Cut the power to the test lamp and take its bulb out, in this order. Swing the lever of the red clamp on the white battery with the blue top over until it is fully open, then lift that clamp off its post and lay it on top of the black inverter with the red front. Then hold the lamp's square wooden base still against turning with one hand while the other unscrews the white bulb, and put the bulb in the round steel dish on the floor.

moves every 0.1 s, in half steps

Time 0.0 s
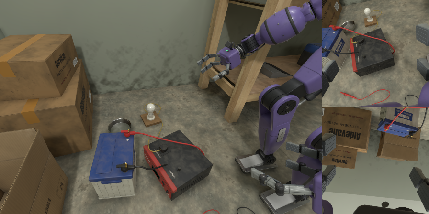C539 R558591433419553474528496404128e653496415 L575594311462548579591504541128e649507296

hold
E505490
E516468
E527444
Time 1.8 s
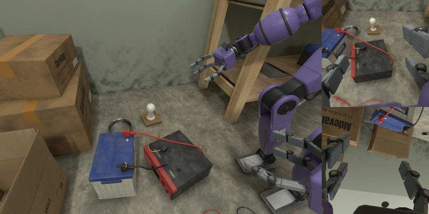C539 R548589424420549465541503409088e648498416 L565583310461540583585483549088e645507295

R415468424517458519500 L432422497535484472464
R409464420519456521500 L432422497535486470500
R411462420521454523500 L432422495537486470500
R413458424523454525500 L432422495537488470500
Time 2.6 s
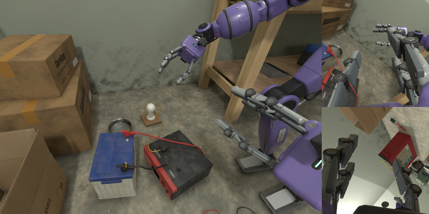C539 R508571390443543430579553468070e617503426 L535549309457511589552422535052e628507294

R404444454543442534500 L442434497533496473500
R401438474547444532500 L456448498527496479500
R400434494549448532500 L468464499519498485500
R403430516549454530500 L484482499
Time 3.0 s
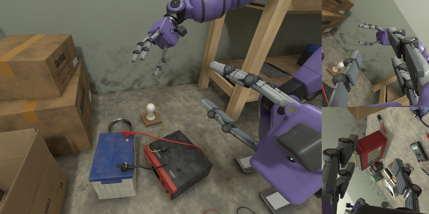C539 R487557384462557427564573523070e591497434 L525537308456501590537409519052e620506294

R409430528547460526500 L496494500502500498500
R424436533539470522500
R443446531529480517500
R459462526522486511500 L500500500
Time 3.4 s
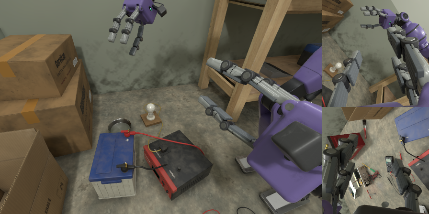C539 R470544391467571438541570558070e573487441 L524536308456500590536408518052e619506294

R471474519516492507500
R488486509
hold
R500500500500500500500
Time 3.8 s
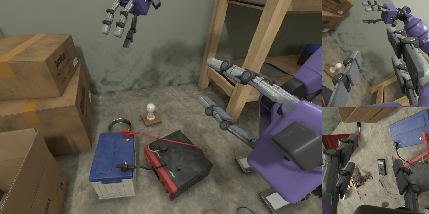C539 R466540393467575442537567565070e569484442 L524536308456500590536409518052e619506294

hold
hold
hold
R500502500 L500502500
R500508500e500504502 L500508500e500506500
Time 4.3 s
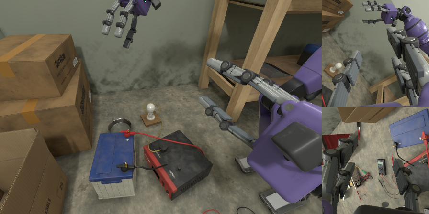C539 R466540393467575442537567565070e569484442 L524537308456500590536409518052e619506294

R500516500e500514502 L500516500e502514498
R502522500e502522502 L502522500e504522496
R502528500e502530500 L502528500e504528496
R500534500e500536500 L500534500e504534496
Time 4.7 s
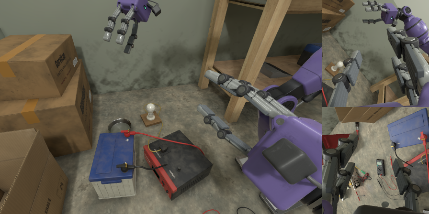C539 R466546393467575442537567565070e569488442 L525543308456500590536409518052e620511293

R500542500e500540500 L500540500e502538496
R500546500e500542498 L500546498e500538494
R502548500e500542496 L500550500e498538492
R500546500e498540498 L500546500e500538494
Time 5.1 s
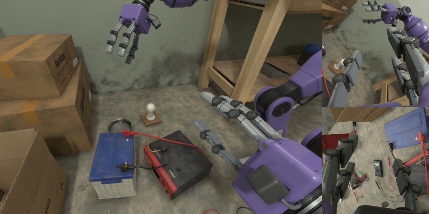C539 R466555393468575442537567565070e569497442 L525552308456500590536409518052e620519291

R500542500500500500500e498540500 L500540500e502538498
R500538500e500540502 L500538500e502540498
R500538500e500540502 L500538500e502540498
R500540500e498540502 L500540500e502540498
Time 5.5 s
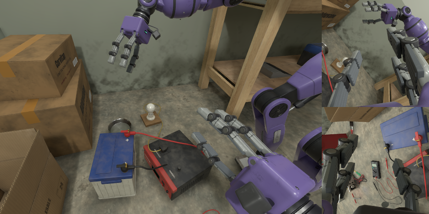C539 R466566393468575442537566565070e569506442 L525562308456500590536409518052e620528291

R500542500e498542500 L500542500e502540496
R500540500e498542502 L500540500e502542498
R500540500e498542502 L500540500e502542498
R500540500e498542502 L500540500e502542498
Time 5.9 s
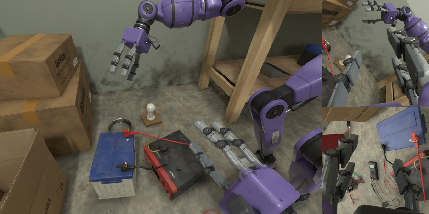C539 R466575393468575442537566565070e569516442 L525571308456500590536409518052e620537290

R500540500e498542502 L500540498e502542498
R500538500e498542504 L500538500e502542498
R500538500e498542504 L500538500e504542498
R500542500e498544502 L500544500500500498500e502544498
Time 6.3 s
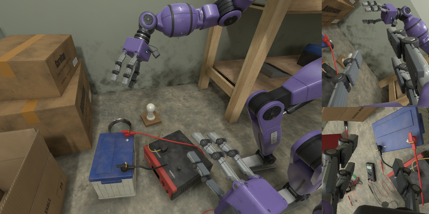C539 R466584393468575442537567565070e569525443 L525580308456500590536408518052e621546290

R500542500e498544504 L500544500e502544498
R500540500e498544504 L500538500e504544498
R500538500e498542504 L500538500e504544498
R500538500e498542506 L500538500e504544498
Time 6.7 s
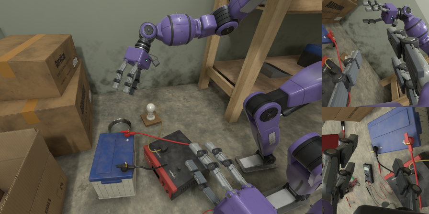C539 R466592393468575442537566565070e569535444 L525588308456501590535408518052e621556289

R500538500e498542506 L500538500e504546498
R500540500e498544504 L500540500e504546498
R500540500e498544504 L500540500e504546498
R500540500e498544504 L498540500e504546496
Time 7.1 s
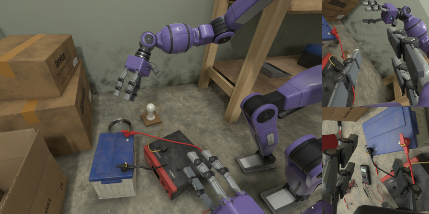C539 R466602393468575442537566565070e568544445 L525598308456501590535408518052e622566289

R500538500e498544506 L500538498e504546496
R500538500e498544506 L500538498e504546498
R498540500e498544504 L500540500e504544496
R498538500e498542504 L498538502e502542496
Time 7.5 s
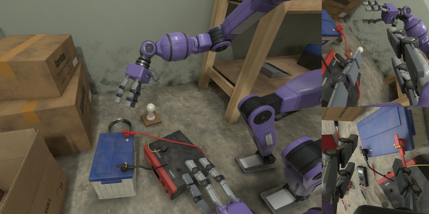C539 R466609393468575442537566565070e568554446 L525605308456501590535408518052e623576288

R498534500e498540506 L498536500e502542496
R500538500e498540504 L500538500500500502500e502542494
R500540500e498540504 L500538500e504540494
R500538500e498538502 L498538500e502538494
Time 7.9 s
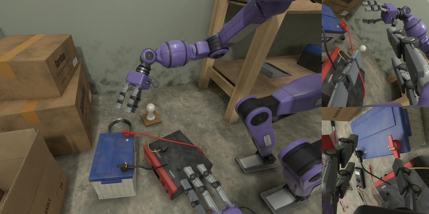C539 R466619393468575442537567565070e568563447 L524615308456500590536409518052e624585287

R498534500e500536502 L498536500e502536492
R500536500e500534502 L500536500e502534492
R500534500e500532502 L500534500e502530492
R500528500e500528502 L500528500e504528492
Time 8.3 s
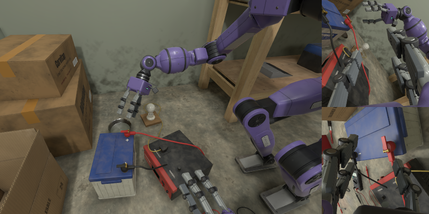C539 R466626393468575442537567565070e568571448 L524622308456500590536409518052e624593285

R500522500e500520502 L500522500e504518492
R500516500e500510500 L500516500e502508490
R500508500 L502510498e500502492
R500504500 L502506498e502500494
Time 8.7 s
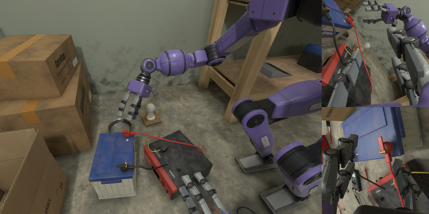C539 R466629393468575442537567565070e568573448 L525625308456500590536409518052e625596283

L500502500
hold
hold
R481512487
R463524474500498502500
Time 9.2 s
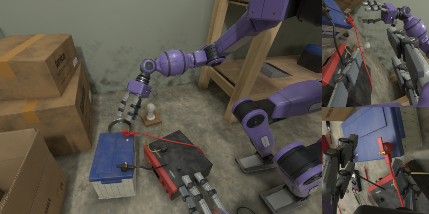C539 R464630392468574442537567565070e566574447 L525625308456500590536409518052e625596283

R453532468
R451532468
R461530472500500500500
R477528477
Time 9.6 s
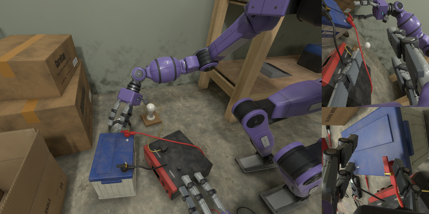C539 R454637385468574441535567565070e556577438 L524626308456501590536409518052e625596283

R485524479
R489520481
R496506490
R500488498
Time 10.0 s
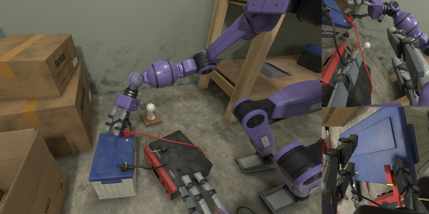C539 R452641381468574441535567565070e553578434 L524626308456500590536409518052e625596283

R502478502
R504478500
R508474498
R512472497
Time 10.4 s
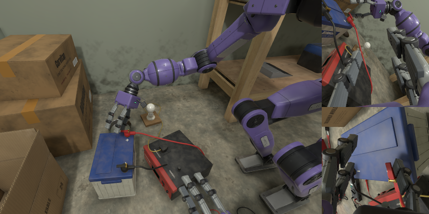C539 R453637383467575442535567566072e554577436 L524626308456500590536409518052e625596283

R518474495
R522482495
R524490497
R524496499
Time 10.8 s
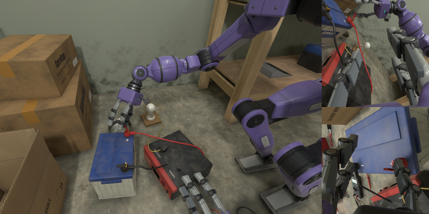C539 R457633382467574442535567566071e558576440 L524626308456500590536409518052e625596283

R516498499
R508500500
hold
R504500500500500498482
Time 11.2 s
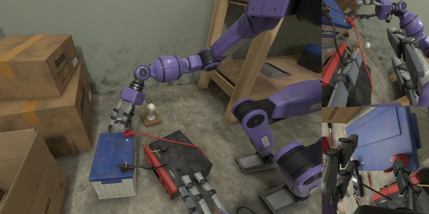C539 R459632383467574441535567565070e560577440 L524626308456500590536409518052e625596283

R496498510502498500500
R487498519504498500500
R489500516512494505500
R498508504522490511500
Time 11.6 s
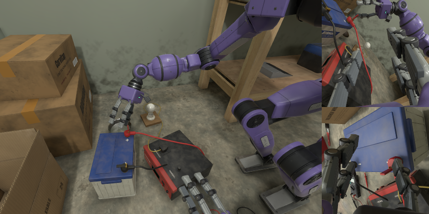C539 R457632385468576444532565569063e558575441 L524626308456500590536409518052e625596283

R504510498527488513500
R506510498529488513500
R506512498530486511500
R506512498530486509500
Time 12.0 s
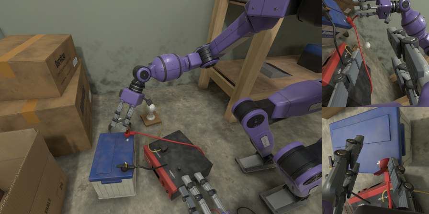C539 R458635385465584458519550584052e557574443 L524625308456500590536409518052e625596283

R504510498530486509500
R506510496530484509500
R506512496530484507500
R506512498530484505500
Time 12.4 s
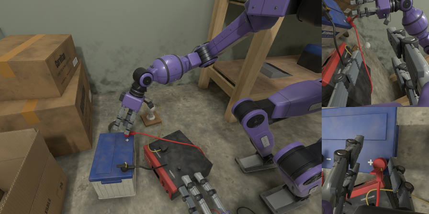C539 R459637384463589474505530595052e555573442 L524626308456500590536409518052e625596283

R506510498530484503500
R506510498530484503500
R504508498528486503500
R504510498524488501500
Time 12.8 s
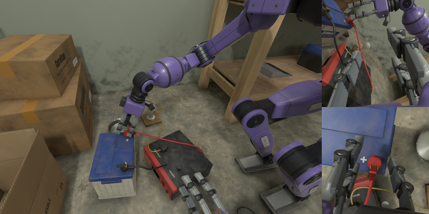C539 R461640384462592490493508599052e551572440 L524626308456500590536409518052e625596283

R502514498516492501500
R502520500508496500500
R502526500
R500526498
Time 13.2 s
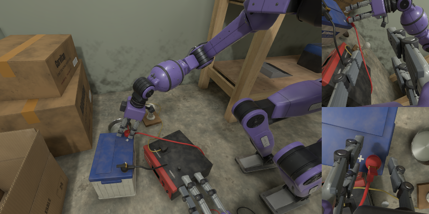C539 R461644384462592496489500599052e550573438 L524625308456500590536409518052e625596283

R500516500
R500504500
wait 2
R500500500500500500460
R500500500500500500460
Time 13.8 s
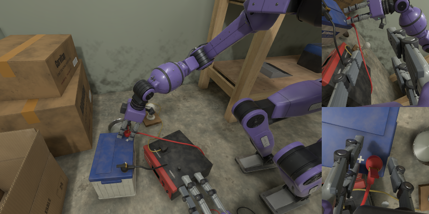C539 R461646384462592496489500599052e550574437 L524626308456500590536409518052e625596283

R500500500500500500460
hold
R500500500500500500460
hold
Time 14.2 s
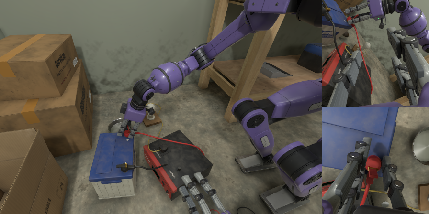C539 R461646384462592496489500599027e550574437 L524626308456500590536409518052e625596283

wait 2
R500496498
R500490498
R500482498
R500474498
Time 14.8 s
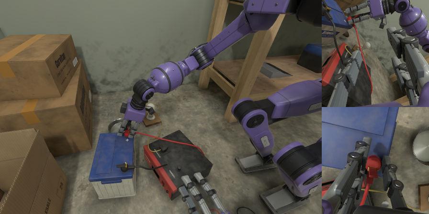C539 R461645384462592495489501599027e550574438 L524626308456500590536409518052e625596283

R500464498
R500470498
R504470500
R510470502
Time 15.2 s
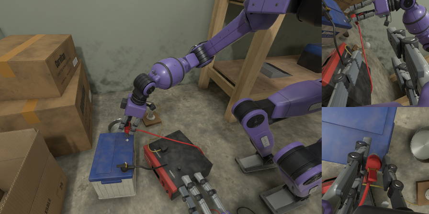C539 R462639384463593496489500599026e550572440 L524626308456500590536409518052e625596283

R510476502
hold
hold
hold
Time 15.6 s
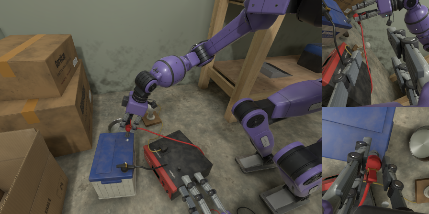C539 R464636384462593496489500599026e551571441 L524626308456500590536409518052e625596283

R514500497502486498500
R530500493502470496500
R546502492502458494500e504468540
R558504491502448492500
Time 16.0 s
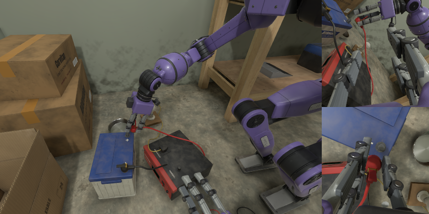C539 R471637383467594489465499594026e551568447 L524626308456500590536409518052e625596283

R565506489502442494500
R567506487500440496500
R565504487498440496500
R567506489496440498500
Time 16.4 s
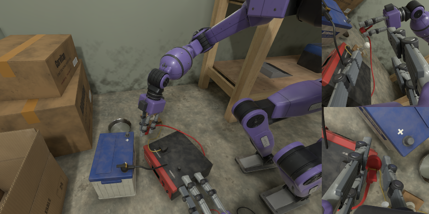C539 R485638380477594476427499568026e553559455 L524626308456500590536409518052e625596283

R569508487496440500500
R571514487496442502500
R573520487496446502500
R577530487496448502500
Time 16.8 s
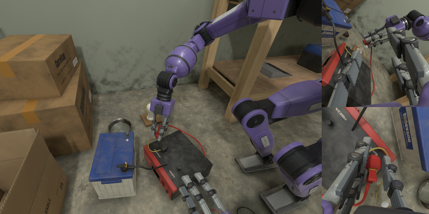C539 R499641377487593467407499536026e554553461 L524626308456500590536409518052e625596283

R579538485498450500500
R583546488500454500500
R583552486500458500500
R583554488500460498500
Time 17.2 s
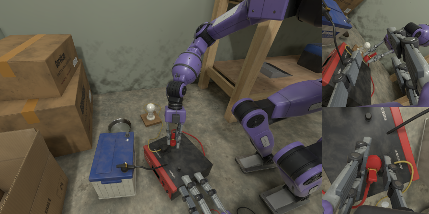C539 R520652374501593463400499496026e556554461 L524626308456500590536409518052e625596283

R567548489500468498500
R548540492498476500500
R528534495498486500500
R512532497
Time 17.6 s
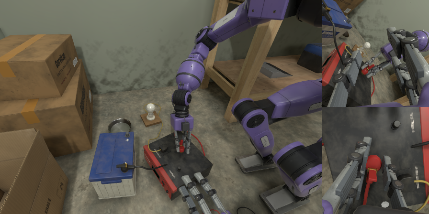C539 R529661372507593463402499480026e557558459 L524626308456500590536409518052e625596283

R504530500
R500528500500500500500
R500516500
R500504500502500500528
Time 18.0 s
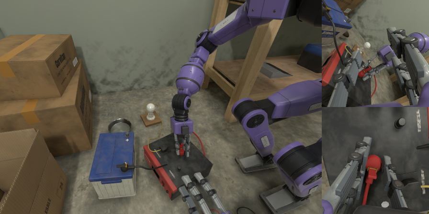C539 R529666372507593463402499480026e558561456 L524626308456500590536409518052e625596283

hold
R500500500
hold
hold
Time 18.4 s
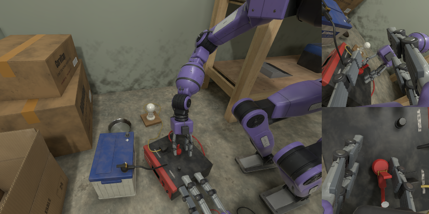C539 R529666372507593464402499480055e558561456 L524626308456500590536409518052e625596283

hold
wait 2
R500482500500500500507
R500462500
R500450500
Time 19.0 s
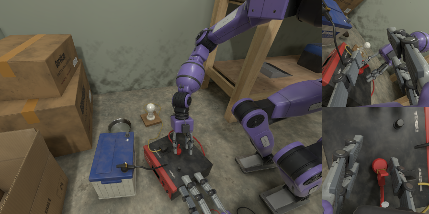C539 R529662372507593464402499480057e558559458 L524626308456500590536409518052e625596283

R498444502500504498500
R491442520504526490500
R482442539509548482518
R473450557511562478500
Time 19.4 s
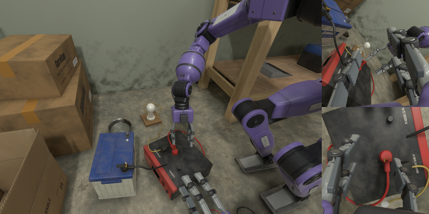C539 R527649377506594466400506499069e558551464 L524625308456500590536409518052e625596283

R467462569513568477500
R462476578515572479500
R458486584515572481500
R458492588513572483500
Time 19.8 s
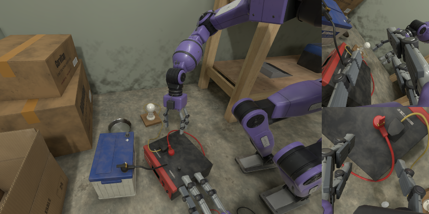C539 R519643393505596473417519552080e560542469 L524626308456500590536409518052e625596283

R456492588513572485500
R458494586513572485500
R458498586513572487500
R458502586513574489500
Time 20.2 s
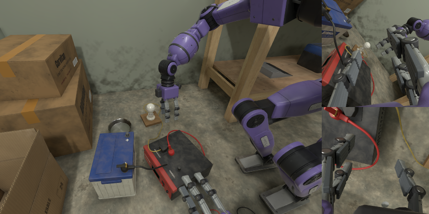C539 R510641413503598479460520589080e562536473 L524626308456500590536409518052e625596283

R458506586513574489500
R460512584513572489500
R460516584512572491500
R458518584512574493500
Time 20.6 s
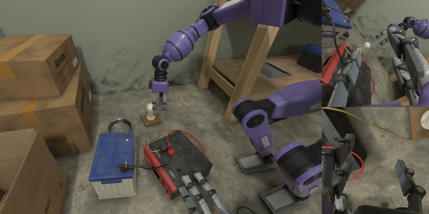C539 R501644432502599487517513598080e563537473 L524626308456500590536409518052e625596283

R458520584512574495500
R460522584512574495500
R458522582510572496500
R463522576510568498500
